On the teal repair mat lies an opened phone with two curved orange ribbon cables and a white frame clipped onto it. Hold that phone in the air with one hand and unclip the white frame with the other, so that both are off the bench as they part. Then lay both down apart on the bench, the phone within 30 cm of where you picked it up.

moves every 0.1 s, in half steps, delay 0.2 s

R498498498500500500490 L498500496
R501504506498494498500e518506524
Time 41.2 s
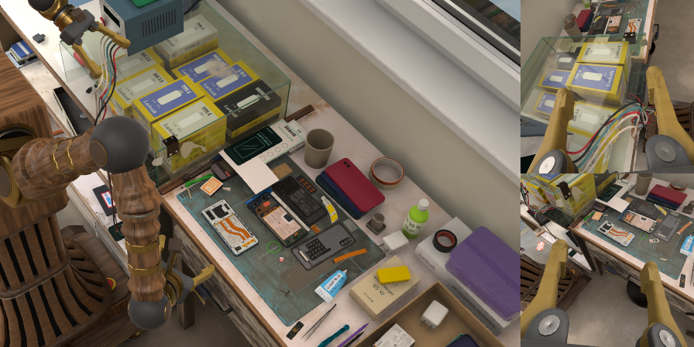C553 R482805432522554581588526460100e453713424 L430798562576553463453505412100e325745619

R506516520494486497500e534514543
R512530539489476493500e544520556
R519542556487466489500e546524562 L497502494
R523550568485460487500
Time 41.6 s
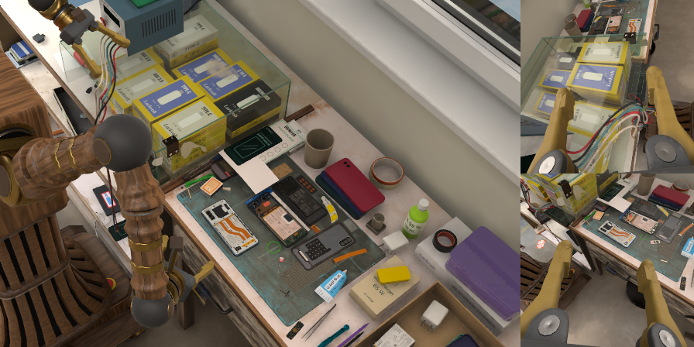C553 R483807435518555581590524464090e456714428 L430798562576553462453505412100e325744619

R525552574483454488500
R525554576481454486500
R525554576481452486500e534524557
R525556576481454486500e534526557
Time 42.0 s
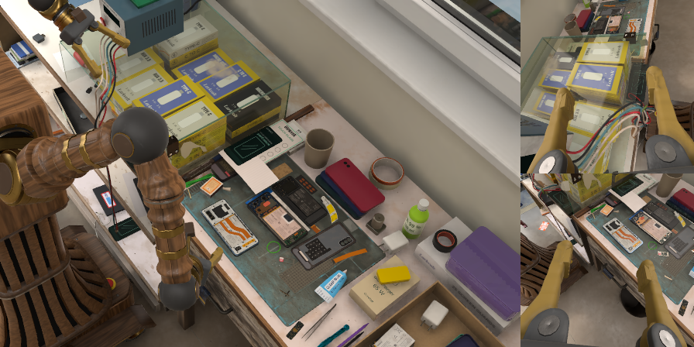C553 R487814446503562579598515484090e461717435 L430798562576553462453505412100e325744619

R527554576481454486500
R527554576481454486500
R527554576481454486500
R527556576481454486500
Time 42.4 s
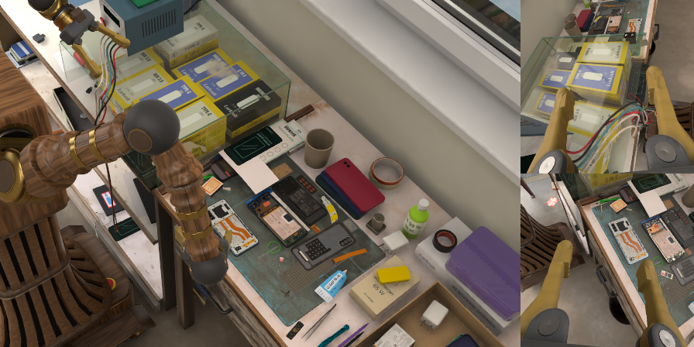C553 R491823458489570571599508507090e465720442 L430798562576553462453505412100e325744619

R527556574481454486500
R527556574481454486500
R527554574481454486500e526560604
R527552572483454486500e520562605
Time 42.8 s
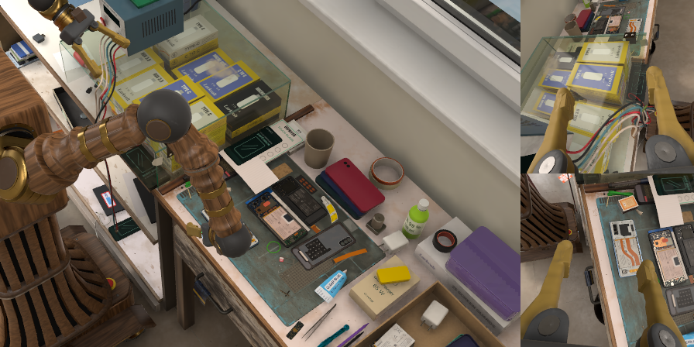C553 R496832470478577559595503531090e469725454 L430798562576553462453505412100e325744619

R525550570483458486500
R522542558485464487500
R516534545489472491500
R509520529493482493500
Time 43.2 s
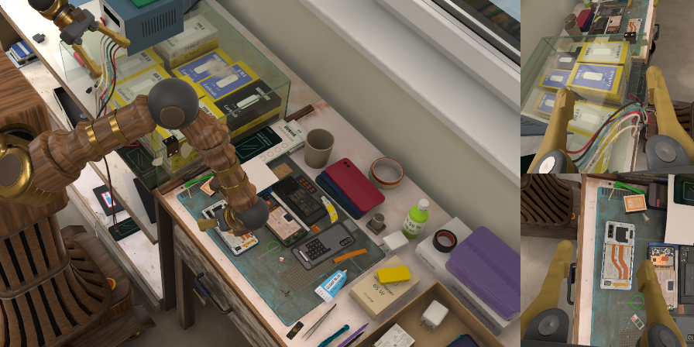C553 R500840481471584546585500552090e471731467 L430798562576553462453505412100e325744619

hold
hold
R498500500
hold
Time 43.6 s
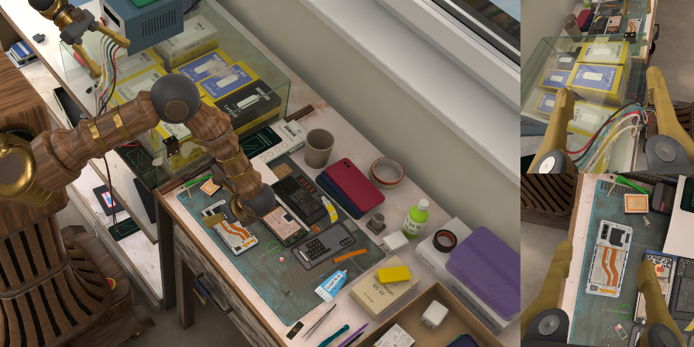C553 R501843485470586541581500559090e471734472 L430798562576553462453505412100e325744619

R498500498500500500500
hold
hold
R504512498
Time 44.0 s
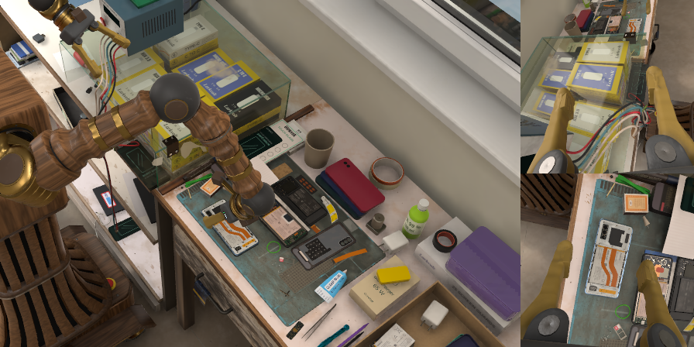C553 R501843485470586541581500559090e471734472 L430798562576553462453505412100e325744619

R512534499
R520558500500498500500
R524574504
R520576502
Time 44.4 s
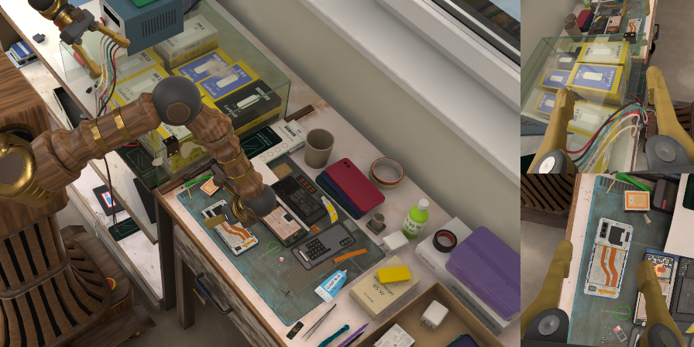C553 R503847485470586541581500559090e473738471 L430798562576553462453505412100e325744619

R512566501
R506552499
R502536498
R500522498
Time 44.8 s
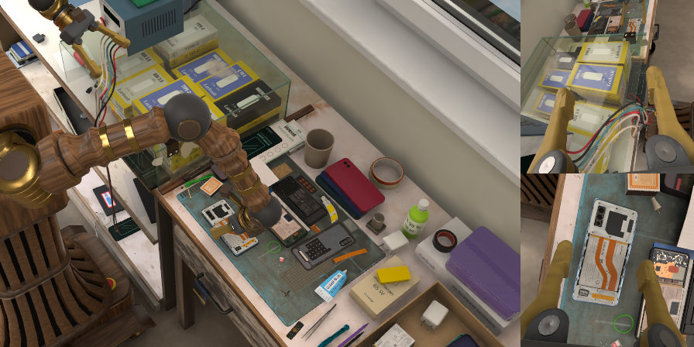C553 R506858485469586540580500560090e477748471 L430798562576553462453505412100e325744619

R498512498
hold
hold
hold
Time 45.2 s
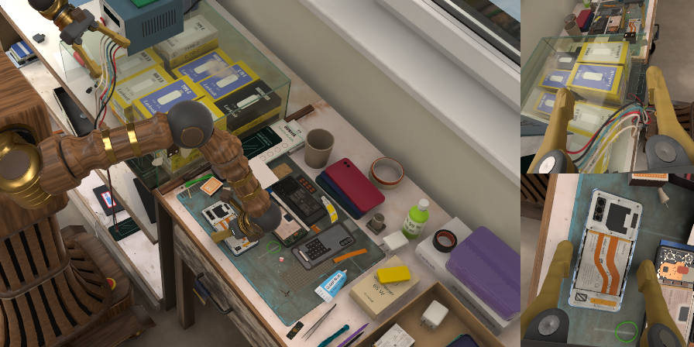C553 R506861485470586541580500560090e477750471 L430798562576553462453505412100e325744619

R498504498
R498506498
hold
hold
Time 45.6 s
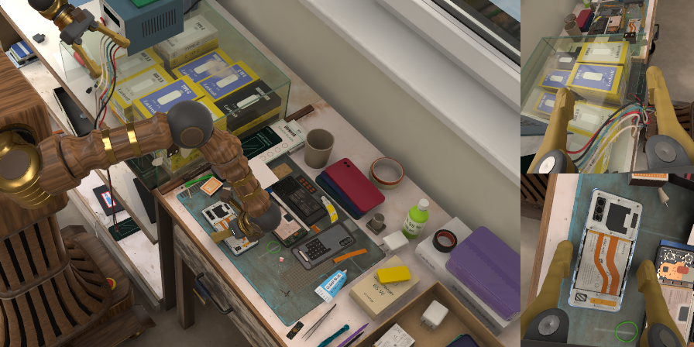C553 R506861485470586540580500560090e477750471 L430798562576553462453505412100e325744619

hold
R498502498
R498498498498500500490
R498498498498500500490
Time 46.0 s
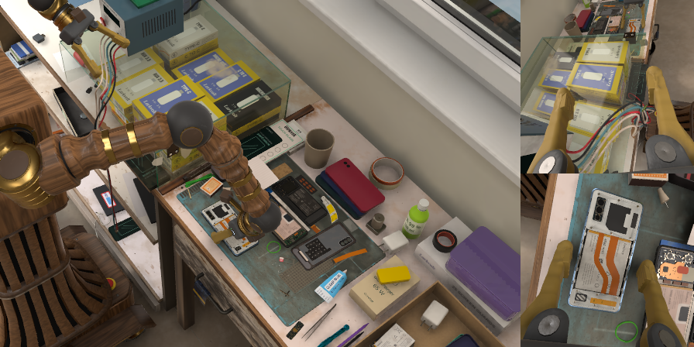C553 R506861485470586541580500560090e477751471 L430798562576553462453505412100e325744619

R498498498500500500490
R494500497500500500479
hold
hold
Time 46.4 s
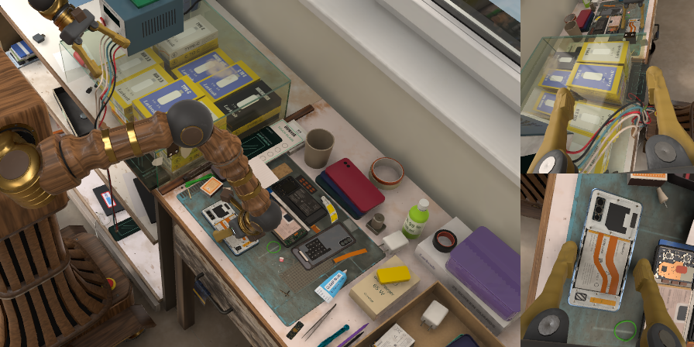C553 R506860486470586540580500560073e477750471 L430798562576553462453505412100e325744619

hold
Le520508502
Le517530508
Le511548515
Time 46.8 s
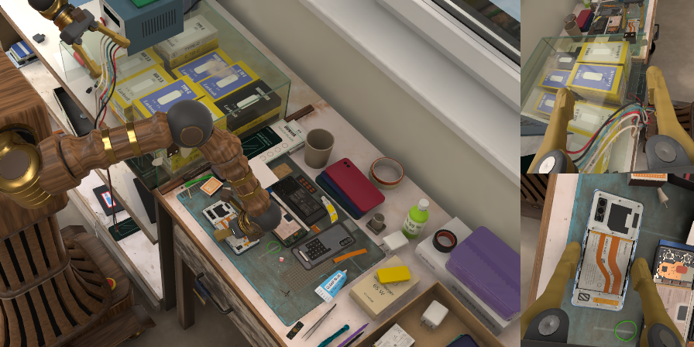C553 R506860486470587540580500560072e477750471 L430798562576553462453505412100e325745619

Le511558515
Le509560515
Le511564513
Le513566511
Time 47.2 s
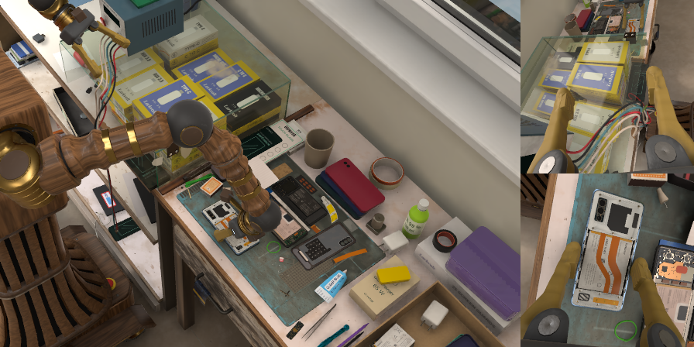C553 R506860486470587540580500560072e477750471 L430798562576553462453505412100e324753621

Le515570509
R492486497e498514518 L503498486498502496490e519564510
R483462494 L509492467491504489500e527554505
R469430491504500504500 L519486442484506479500e543556504
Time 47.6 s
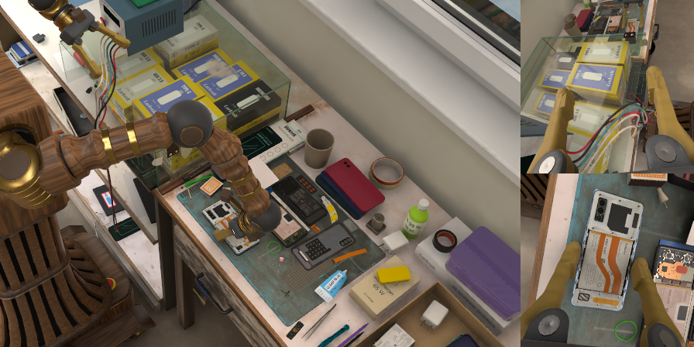C553 R506860485470587540580500560072e477750471 L430798561576553462453504412099e324763623

R454398486509498507500 L526478419475510470500
R440388486517498514500 L531474401470512465500
R430396485526496524500 L534474392468514461500
R424410485535494529500 L529480387466516459500
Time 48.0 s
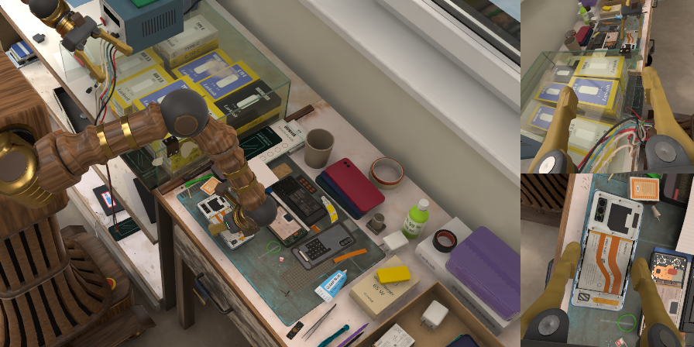C553 R501848484468584543580500560072e474739470 L434796552580539454450502414090e330772623

R424424485539494532500 L523490385466516459500
R424430485539494534500 L515502384466514457500
R424434485539494534500e514514454 L505516383466514457500
R424434485539494534500 L495532380466514457500
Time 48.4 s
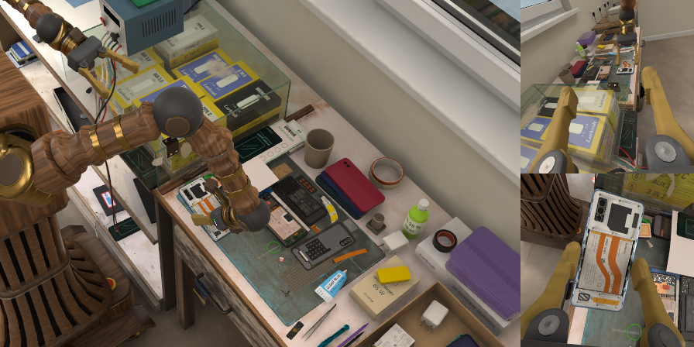C553 R490836482455569556578501562072e473733460 L439794535581513443442499418090e340795619

R424434485541494534500 L486546377466514459500
R424434485541494534500 L480560373466514459500
R424434485541494534500 L478570372466514459500
R426434485539494534500 L488576373468514461500
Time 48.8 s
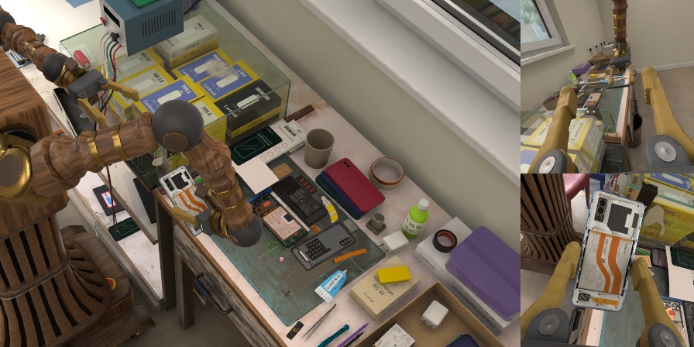C553 R478826480443547567576501565071e473733451 L438799517576485437436498423090e341825600

R426434483539494534500 L508580373470512465500
R430436483539494532500 L535580378475510470500
R434440484537494531500 L562578388480508478500
R445446487533494527500e510526481 L579568398486506483500
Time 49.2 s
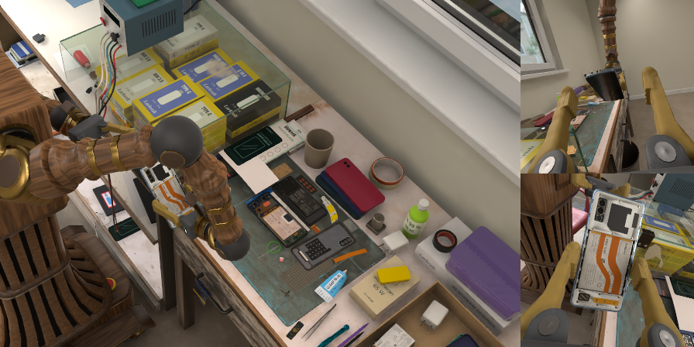C553 R467817478434522572574501567071e474734443 L439811498566461436430499428090e340844575

R455458490524496522500e511524491 L588554409491506489500
R469470491517496514500e510520501 L579534422493504493500
L562510438
R489492495 L542496456e563482468
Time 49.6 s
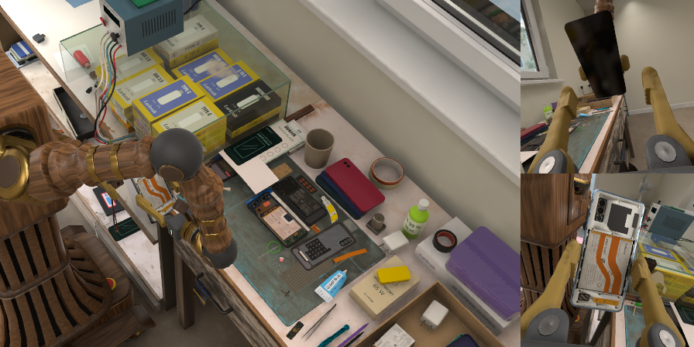C553 R460810477431502573573500569071e474735439 L452820484560450438428500431090e352846556

Le543484492
hold
hold
hold
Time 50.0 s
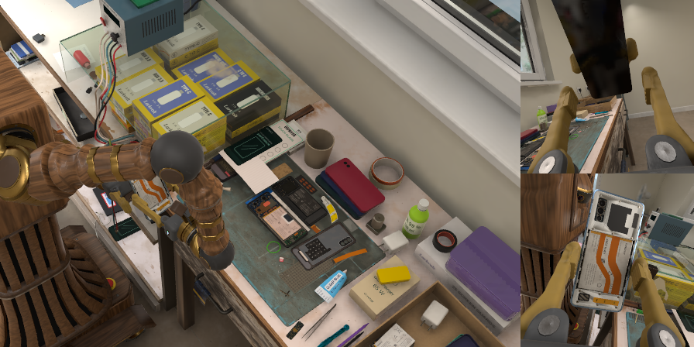C553 R459809476431500572572500569071e474736438 L457820479560450438428500431090e359844551

hold
hold
hold
R496496496 L496498498
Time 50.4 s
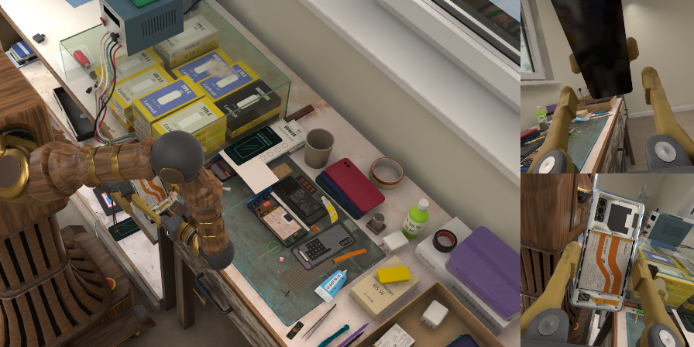C553 R459809476431500572572500569071e474736438 L457820478560450438428499431090e359844552

L496498496
R494496497
hold
hold
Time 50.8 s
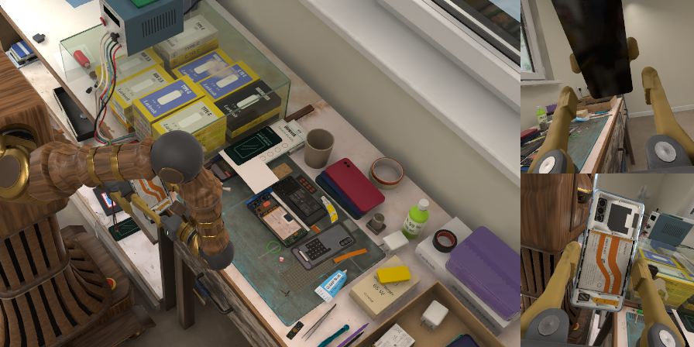C553 R459809476431500572572500569071e474735438 L457820478560450438428499431090e359844552

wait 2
Le520490516
Le527484526
Le533480535
Le538476539
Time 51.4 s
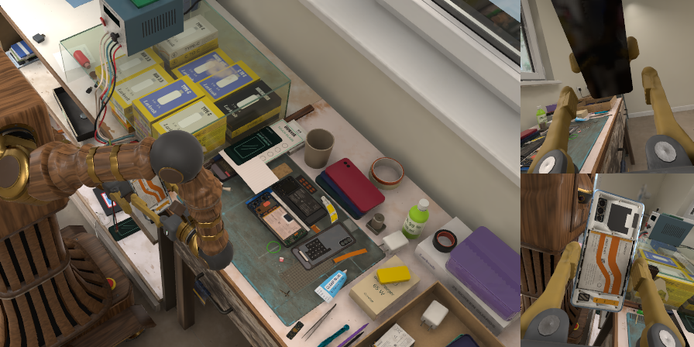C553 R459809476431500572572500569071e474735438 L457820478560450438428499431090e359844553

Le540474538
L505492491
L516482480502500498500e547472510
L522476474e550472495
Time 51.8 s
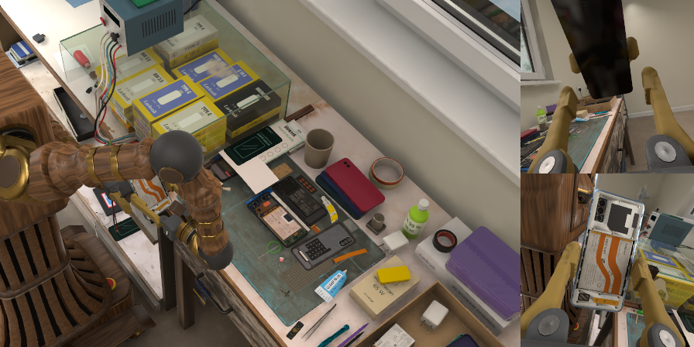C553 R459809476431500572572500569071e474735438 L457820478560450438428499431090e363841557

L521478472e545476490
L516482478e533482491
Le524486496
hold
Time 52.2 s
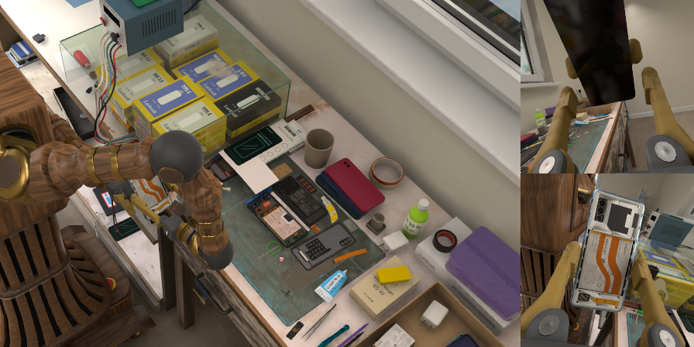C553 R459809476431500572572500569071e474735438 L460817475560450437428500431090e368839556

hold
hold
L496498498500500500470
hold
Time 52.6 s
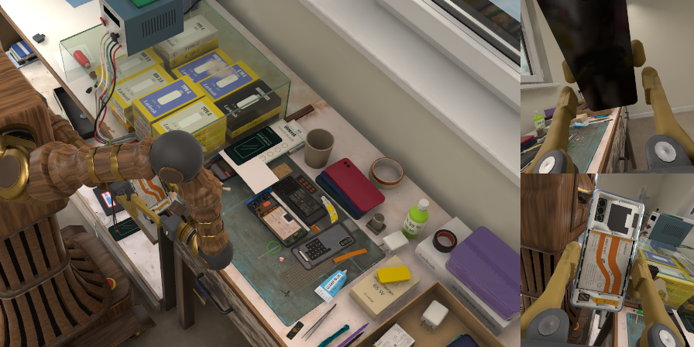C553 R459809476431500572572500569071e474735438 L461816474560450437428500431090e369838555

hold
L498500498
hold
hold
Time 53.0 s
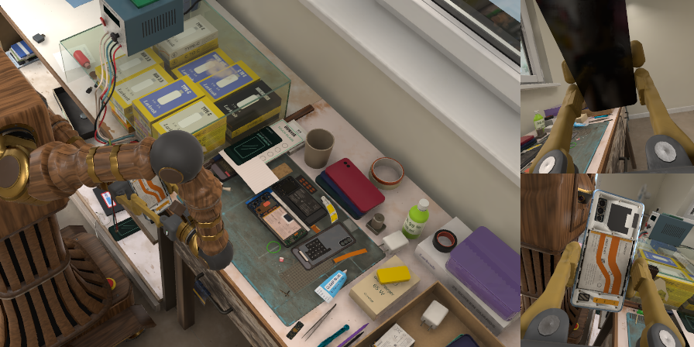C553 R459809476431500572572500569071e474735438 L461816474560450437428500431072e369838555

R498496496
R499492494
R503486492
R505480489
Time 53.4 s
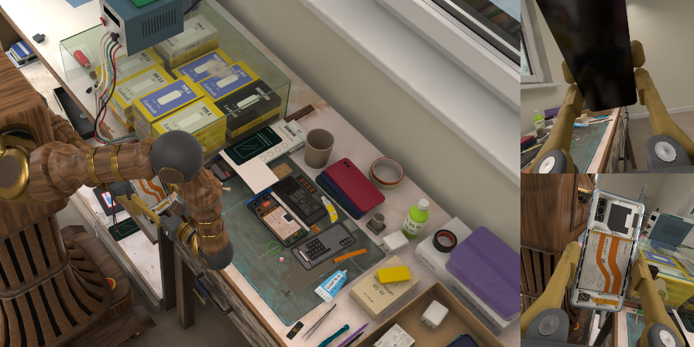C553 R459809476431500572572500569071e474735438 L461816474560450437428500431072e369838555

R507478489
R505478489
R503484492
R501488492
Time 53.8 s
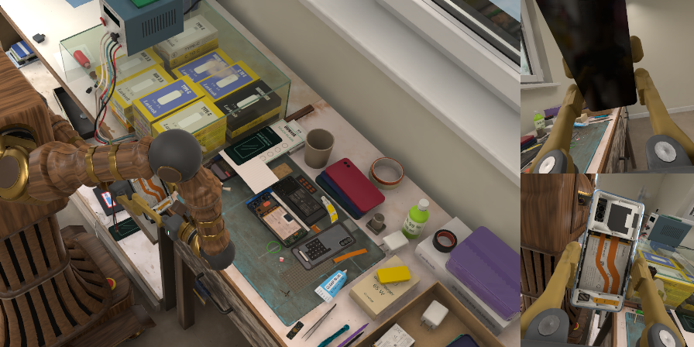C553 R460806475431500572572500569071e473733438 L461816474560450437428500431072e369838555

hold
hold
hold
R516492482498500498500e504510498
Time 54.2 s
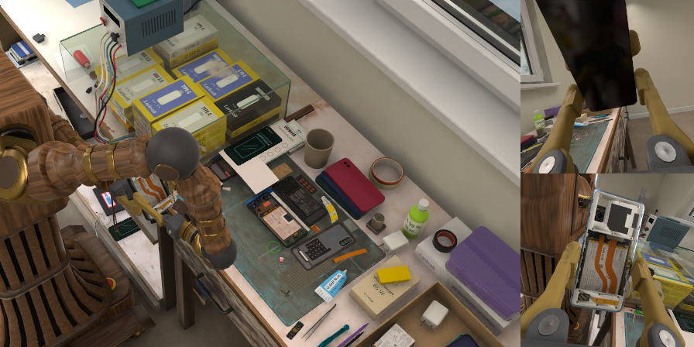C553 R461805474431500572572500569071e473732437 L461816474560450437428500431072e369838555

R537490466493502495500e500508476
R562510454485504487500e502514476
R578536450474504478500
R588558453467504473500
